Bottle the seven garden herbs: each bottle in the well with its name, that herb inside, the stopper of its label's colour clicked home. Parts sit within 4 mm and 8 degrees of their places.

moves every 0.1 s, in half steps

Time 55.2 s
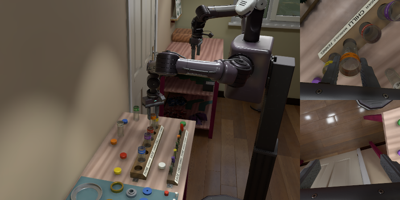C526 R573641690500600500459500409110e647567697 L504696591500600500411500454035e518596525

hold
L503500496
hold
hold
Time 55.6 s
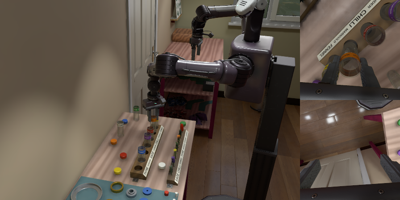C526 R574641690500600500459500409110e647567697 L505700591500600500411500454035e518597526

hold
hold
L499498496
L499498496
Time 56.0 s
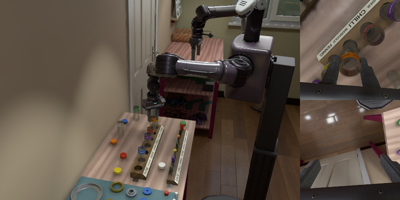C526 R573641690500600500459500409110e647567697 L504700591500600500411500454035e518597526

hold
hold
L503502496
L503510496
L503520496
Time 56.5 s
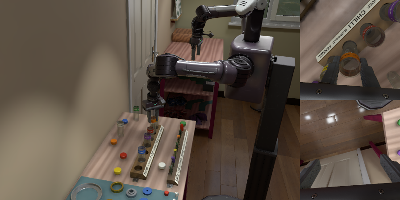C526 R574641690500600500459500409110e647567697 L504701591500600500411500454035e518598526

L502528498
L502532498
L500528498
L503516496
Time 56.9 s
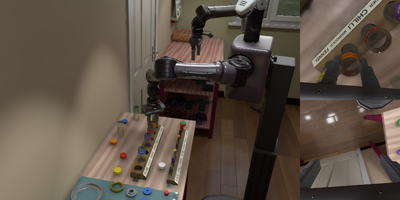C526 R573641690500600500459500409110e647567697 L504708591500600500411500454035e517602527

hold
L502498498
hold
L500500498500500500521
hold
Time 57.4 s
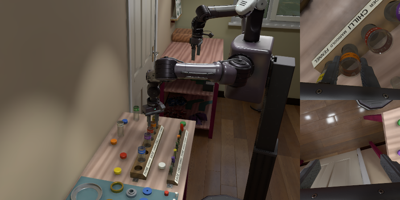C526 R574641690500600500459500409110e647567697 L504708591500600500411500454035e517602527

hold
hold
L502498498
hold
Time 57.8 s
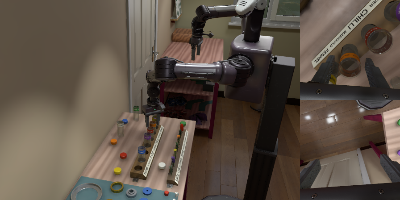C526 R573641690500600500459500409110e647567697 L504709591500600500411500454056e517602527

L502494498
L498472498
L488448498
L459446502504492503500
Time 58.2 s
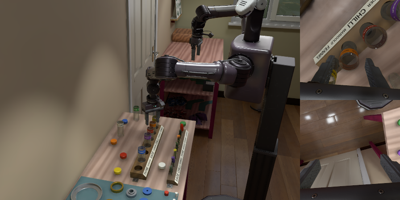C526 R573641690500600500459500409110e647567697 L504704591500600500411500454056e517599526

L432460506507484505500
L414480507507480505500e500494516
L406498508507480505500
L405504510509480507500
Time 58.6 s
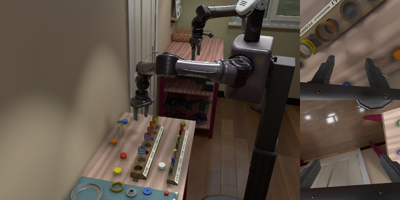C526 R573641690500600500459500409110e647567697 L485698593496600505418500442056e517598528

L408506508509480507500
L410506509509482507500
L416508508507482507500
L433512504505486505500
